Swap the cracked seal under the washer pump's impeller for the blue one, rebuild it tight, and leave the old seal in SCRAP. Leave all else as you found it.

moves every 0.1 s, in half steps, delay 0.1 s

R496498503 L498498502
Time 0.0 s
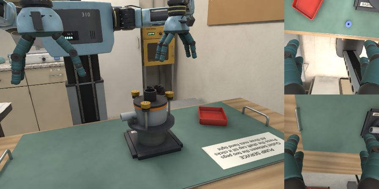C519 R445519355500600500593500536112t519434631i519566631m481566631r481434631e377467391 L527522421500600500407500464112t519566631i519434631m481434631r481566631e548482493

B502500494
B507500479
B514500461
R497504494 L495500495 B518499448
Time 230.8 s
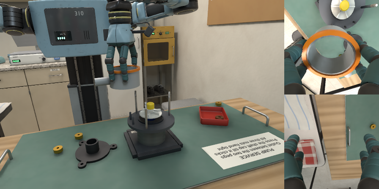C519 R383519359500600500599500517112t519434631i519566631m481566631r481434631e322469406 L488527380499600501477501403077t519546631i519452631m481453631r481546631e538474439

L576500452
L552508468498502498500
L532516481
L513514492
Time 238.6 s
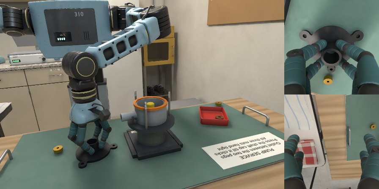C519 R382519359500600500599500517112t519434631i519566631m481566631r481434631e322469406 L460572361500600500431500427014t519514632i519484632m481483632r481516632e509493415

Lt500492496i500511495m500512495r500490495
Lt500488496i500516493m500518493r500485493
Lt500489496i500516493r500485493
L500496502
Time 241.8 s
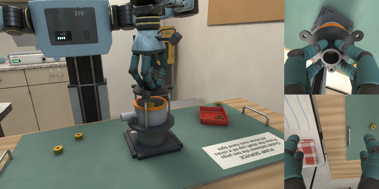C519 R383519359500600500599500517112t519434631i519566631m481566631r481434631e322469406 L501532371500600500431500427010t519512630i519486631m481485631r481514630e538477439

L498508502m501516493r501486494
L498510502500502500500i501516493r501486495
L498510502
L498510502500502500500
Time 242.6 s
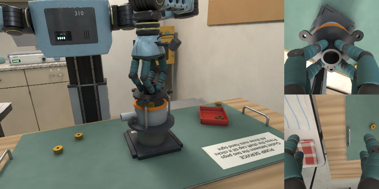C519 R383519359500600500599500517112t519434631i519566631m481566631r481434631e322469406 L501536372500600500431500428010t519512630i519486631m481485631r481514631e538478439

L498508502
L500512502
L500518502t499491497i501516493m501516494r501486494
L500518502
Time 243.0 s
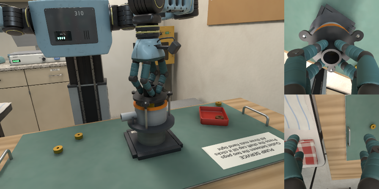C519 R382519359500600500599500517112t519434631i519566631m481566631r481434631e322469406 L501538371500600500431500428010t519512630i519486631m481485631r481514631e538479439

L498516502
L498510502
L500506502
hold
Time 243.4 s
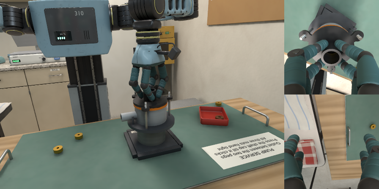C519 R383519359500600500599500517112t519434631i519566631m481566631r481434631e322469406 L501540371500600500431500428010t519513631i519486631m481485631r481514631e538480438

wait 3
Lt500493497i501512495m501512495r501489495
Lt500498500i500504499m500504499r500496499
L499500504t500501500i500499500m500499500r500501500
Lt500503500i500497500m500497500r500503500
Lt500505500i500495500m500495500r500505500
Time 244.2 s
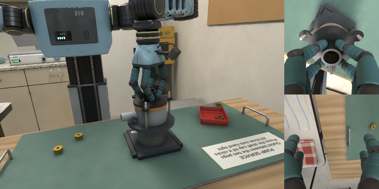C519 R382519359500600500599500517112t519434631i519566631m481566631r481434631e322469406 L501540372500600500431500428014t519514631i519484631m481483631r481516631e538480439

Lt500512500i500489500m500489500r500511500
Lt500511500i500489500m500490500
Lt500506500i500494500m500495500r500506500
Li500499500r500501500
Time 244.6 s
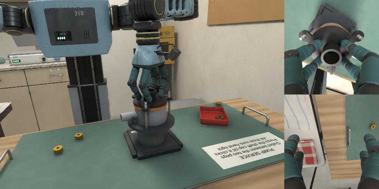C519 R382519359500600500599500517112t519434631i519566631m481566631r481434631e322469406 L501541372500600500431500428035t519525631i519475631m481474631r481525631e538480439

Lm500501500
L500496502
L500480502
L496462501
L471450498
L441450495t500495500i500505500m500505500r500495500
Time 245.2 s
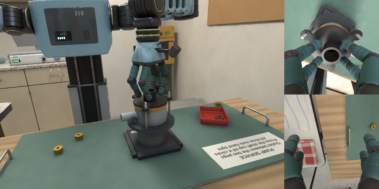C519 R383519359500600500599500517112t519434631i519566631m481566631r481434631e322469406 L501537371500600500431500428034t519525631i519475631m481475631r481525631e538478438

L410464491500498500500e458476452
L389482486t500495500i500505500m500505500r500495500
L379500486500496500500t500499500i500502500m500502500r500498500
L377514486t500495499i500507498m500507498r500493498
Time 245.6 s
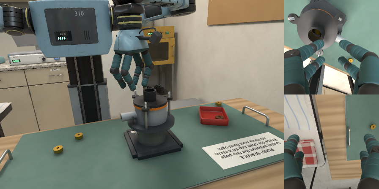C519 R382519359500600500599500517112t519434631i519566631m481566631r481434631e322469406 L485531369500600500431500427024t519520631i519480631m481480631r481520631e530475429

L383534489500496502500t500499500i500501500m500501500r500499500
L393554490t500496498i500506498m500506498r500494498
L400570491t500501501i500499501m500499501r500501501
L403578490498498500500t500500501
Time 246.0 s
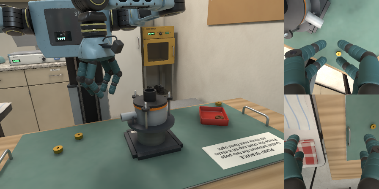C519 R382519359500600500599500517112t519434631i519566631m481566631r481434631e322469406 L465538367500600501433501426017t519517630i519484630m481484630r481516630e518478419

L403580490t500501501m500498501
L405582490498496500500
L410578491
L416572490
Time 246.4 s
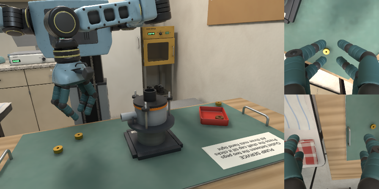C519 R382519359500600500599500517112t519434631i519566631m481566631r481434631e322469406 L448552364501600501434501425019t519518631i519482631m481482631r481518631e504485412

L430564494498498502500
L445556496
L467548499
L486538500
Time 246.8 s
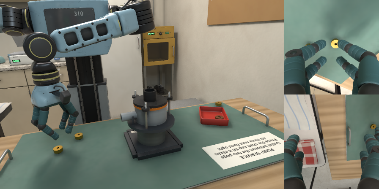C519 R382519359500600500599500517112t519434631i519566631m481566631r481434631e322469406 L435563363500600501435501424019t519518631i519482631m481482631r481518631e493491410

L498524500
hold
hold
hold
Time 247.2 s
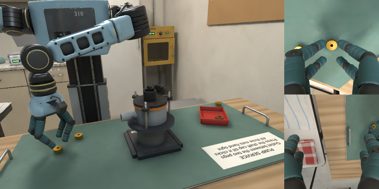C519 R382519359500600500599500517112t519434631i519566631m481566631r481434631e322469406 L434567363500600500435500424019t519518631i519482631m481482631r481518631e492493410

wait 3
L505498503
hold
hold
L502498502
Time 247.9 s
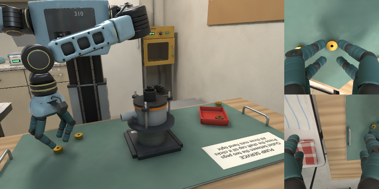C519 R382519359500600500599500517112t519434631i519566631m481566631r481434631e322469406 L435567363500600500435500424019t519518631i519482631m481482631r481518631e492492410

hold
hold
L502514502
L502528502
L502532502
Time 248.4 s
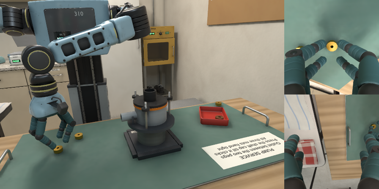C519 R382519359500600500599500517112t519434631i519566631m481566631r481434631e322469406 L435569363500600500435500424019t519518631i519482631m481482631r481518631e492494410

L502528502
L500520502
L500514502t500495500i500505500m500505500r500495500
L500510502
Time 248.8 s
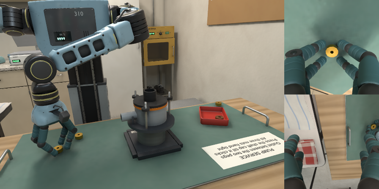C519 R382519359500600500599500517112t519434631i519566631m481566631r481434631e322469406 L435573362500600500435500424018t519517631i519483631m481483631r481517631e490496410

Lt500495500i500505500r500494500
L503504504t500495500i500505500m500505500r500494500
Lt500495500i500505500m500505500r500494500
Lt500495500i500505500m500505500r500494500
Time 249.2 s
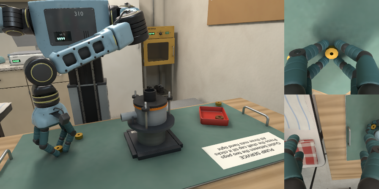C519 R382519359500600500599500517112t519434631i519566631m481566631r481434631e322469406 L435575362500600500435500424005t519510631i519489631m481489631r481510631e490496410

Lt500495500i500505500m500505500r500494500
Lt500495500i500505500m500505500
Lt500499499i500502499m500501499r500498499
Lt500494497i500509496m500508496r500491496
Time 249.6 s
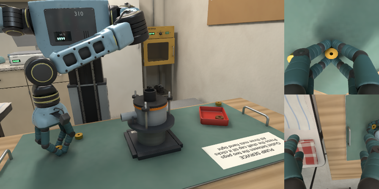C519 R382519359500600500599500517112t519434631i519566631m481566631r481434631e322469406 L435574362500600500435500424000t519506632i519492632m481492631r481506632e490496410

Lt500490495i500515492m500515493r500485492
L500498502t500488495i500518491m500517492r500482491
L500496502
L502484502
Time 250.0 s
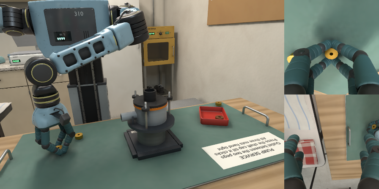C519 R382519359500600500599500517112t519434631i519566631m481566631r481434631e322469406 L435575362500600500435500424000t519505631i519494631m481494631r481505631e490496410

L506468501500494500500
L522450501500470500500
L544436499500440500500
L566426498500408500500
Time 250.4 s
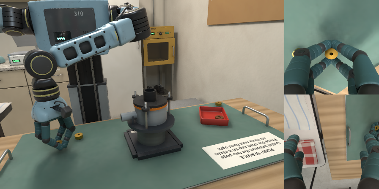C519 R382519359500600500599500517112t519434631i519566631m481566631r481434631e322469406 L438567362500600500447500415000t519505631i519494631m481494631r481504631e494493410

L582422496500388500500
L589420497500378500500e567450516
L590418497500374500500e564454521
L590418497502374500500e558454524
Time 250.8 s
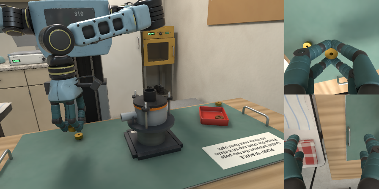C519 R382519359500600500599500517112t519434631i519566631m481566631r481434631e322469406 L452554361500600499514499401000t519505631i519494631m481494631r481504631e507484413

L590416495502372500500
L590418497502372500500
L592420496500372500500
L592426496500374500500
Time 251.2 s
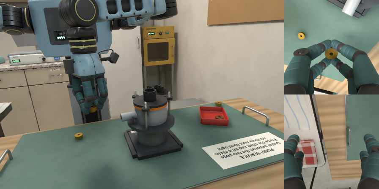C519 R382519359500600500599500517112t519434631i519566631m481566631r481434631e322468406 L466541360500600500573500432000t519505631i519494631m481494631r481504631e515479417

L590436495500374500500
L590456495502374500500
L588476495502374500500
L585492497502378500500
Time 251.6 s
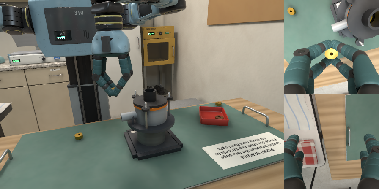C519 R382519359500600500599500517112t519434631i519566631m481566631r481434631e322468406 L483531359500600500599500511000t519505631i519494631m481494631r481504631e524474424

L580498496500386500500
L570504498500402500500
L557512500500420500500e512496512
L535520501500450498500e505502505
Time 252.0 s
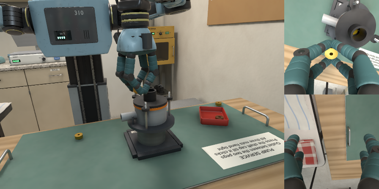C519 R383519359500600500599500517112t519434631i519566631m481566631r481434631e322468406 L496532358499600501574500567000t519505631i519494631m481494631r481504631e528474428

L516524502
L504520501
hold
hold
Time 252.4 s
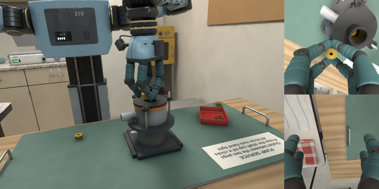C519 R382519359500600500599500517112t519434631i519566631m481566631r481434631e322469406 L498535358500600500567499575000t519505631i519494631m481494631r481504631e529475428

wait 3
L498498502
L496498503
hold
hold
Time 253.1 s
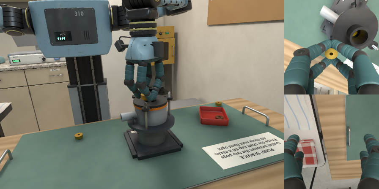C519 R382519359500600500599500517112t519434631i519566631m481566631r481434631e322469406 L498535358500600500567500574000t519505631i519494631m481494631r481504631e529475428

hold
L500502502
L500504502
L500506502
L501506504
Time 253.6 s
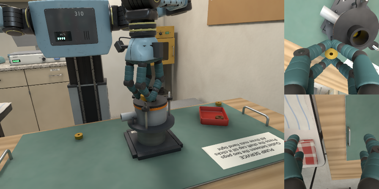C519 R382519359500600500599500517112t519434631i519566631m481566631r481434631e322469406 L498536357500600500567500574000t519505631i519494631m481494631r481504631e528475428

L501508504
L501510504
L498510502
L498508502
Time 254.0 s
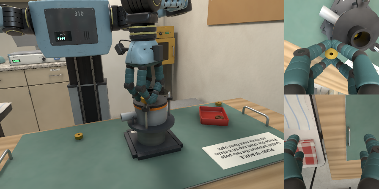C519 R382519359500600500599500517112t519434631i519566631m481566631r481434631e322469406 L498538358500600500567500574000t519505631i519494631m481494631r481504631e529476428

L500510502
L500512502
L500512502
L500508502
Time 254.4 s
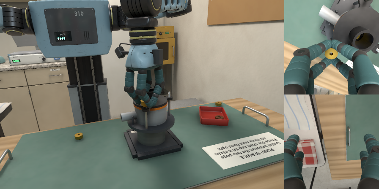C519 R382519359500600500599500517112t519434631i519566631m481566631r481434631e322469406 L498540358500600500567499574000t519505631i519494631m481494631r481504631e528477428

hold
Lt500491496i500515493m500514494r500486493
Lt500493497i500512495m500512495r500488494
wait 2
L498500502500546500500t500486493i500521488m500521489r500479488
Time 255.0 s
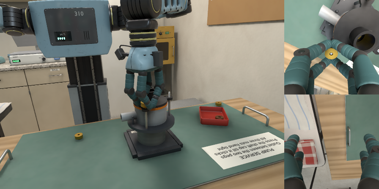C519 R382519359500600500599500517112t519434631i519566631m481566631r481434631e322469406 L498540358500600500567500574000t519505631i519494631m481493631r481505631e528477427

L498500502500592500500t500479487i500532478m500531479r500468478
L498500502500628500500t499476484i500536472m500535473r500464472
L498500502500636500500t499474481i500540467m500538468r500461466
L498500502500638500500t499472479i500543462m500541463r500458461
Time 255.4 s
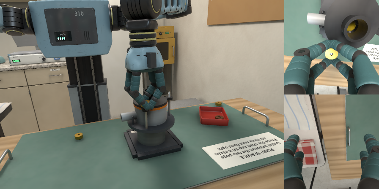C519 R383519359500600500599500517112t519434631i519566631m481566631r481434631e322469406 L498541357500600500598500520000t519503630i519494631m481495630r481504631e529478428

L498500502500638500500t500469475i500545455m500543457r500456455
L498498502500638500500t500470476e498500498
L498498502500638500500
L500498502500638500500
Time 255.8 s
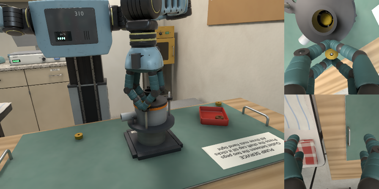C519 R383519359500600500599500517112t519434631i519566631m481566631r481434631e322469406 L498541357500600500581500441000t519502629i519494631m481495630r481504631e529478428

L500500502500638500500
L500500502500638500500m500541458r500457456
L498500502500638498500m500541459
L499498504500636500500t499473479i500544456
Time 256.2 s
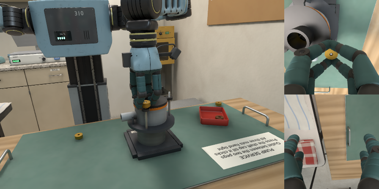C519 R382519359500600500599500517112t519434631i519566631m481566631r481434631e322469406 L498541357500600500510500401000t519500627i519494631m481496630r481504631e529479427

L499498504500636500500i500545455
L501498504500638500500e498500498
L500498502498638500500r500456455
L500498502498638500500
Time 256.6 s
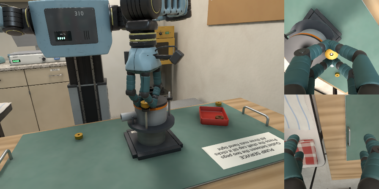C519 R382519359500600500599500517112t519434631i519566631m481566631r481434631e322469406 L498541357500600500433500425000t519500627i519493632m481496630r481504631e529480427

L500498502500638500500i500546454
L500498502500638500500
L500498502500638500500
L500498502498638500500
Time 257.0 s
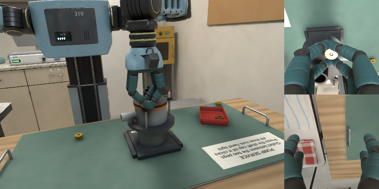C519 R382519359500600500599500517112t519434631i519566631m481566631r481434631e322469406 L498541357500600500400500499000t519500627i519493632m481496630r481505631e529481428

L500498502500638500500e498500498
L500498502500638500500
L500498502500638500500
L498498502500638500500r500455454
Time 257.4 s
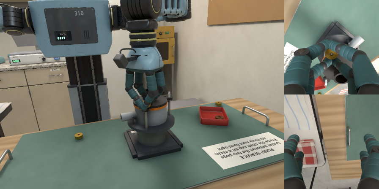C519 R382519359500600500599500517112t519434631i519566631m481566631r481434631e322468406 L498541358500600500432500574000t519500627i519493632m481496630r481505631e529481428

L500498502500638500500
L500498502500638500500
L500498502500630500500t500474480m500541460r500456455
L498498502500592500500t500482488i500538469m500533473r500464469
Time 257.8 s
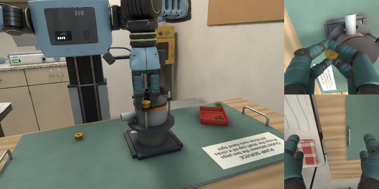C519 R382519359500600500599500517112t519434631i519566631m481566631r481434631e322469406 L498541358500600500508500600000t519500627i519493632m481496630r481505631e529482428

Lt500499498i500516489m500511492r500487490
Lt500512503i500496498m500492501r500507499
Lt499513504i500494499m500490502r500509500
Lm500491502
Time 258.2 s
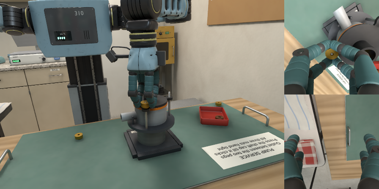C519 R382519359500600500599500517112t519434631i519566631m481566631r481434631e322468406 L498541357500600500528500596002t519509630i519491630m481491630r481509630e529482428

hold
Lt500502500r500502500
Li500499500
L500500502
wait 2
L500498502500454500500e495492497
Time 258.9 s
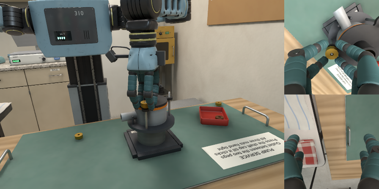C519 R382519359500600500599500517112t519434631i519566631m481566631r481434631e322469406 L498541357500600500528500596012t518514631i519486631m481486631r481514631e529482428

L500498502500408500500
L500498502498374500500
L501498504500366500500
L501500504500364500500
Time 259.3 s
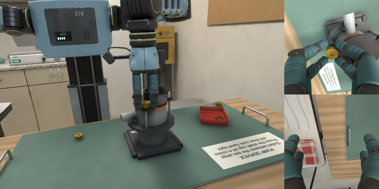C519 R382519359500600500599500517112t519434631i519566631m481566631r481434631e322469406 L498541357500600500476500597012t518514631i519486631m481486631r481514631e529481428

L501500504500362500500
L498500502500362500500
L498498502500362500500e495492497
L498498502500362500500
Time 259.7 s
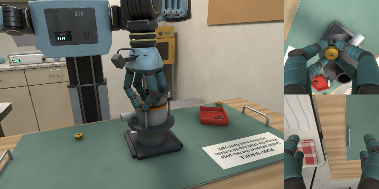C519 R382519359500600500599500517112t519434631i519566631m481566631r481434631e322469406 L498541357500600500412500547012t518514631i519486631m481486631r481514631e529481427

L500498502498362500500
L500498502498364500500
L500498502500364500500
L500498502500362500500
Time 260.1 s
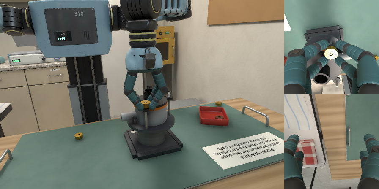C519 R382519359500600500599500517112t519434631i519566631m481566631r481434631e322469406 L498541357500600500403500477012t518514631i519486631m481486631r481514631e529480428

L500498502500362500500
L501500504500362500500
L501498504500364500500
L501500504500362500500e495494495
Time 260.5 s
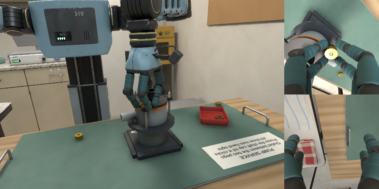C519 R382519359500600500599500517112t519434631i519566631m481566631r481434631e322469406 L498541357500600500461500408012t518514631i519486631m481486631r481514631e529480428

L500498502500362500500
L498498502500362500500
L498498502500362500500
L498500502500364500500
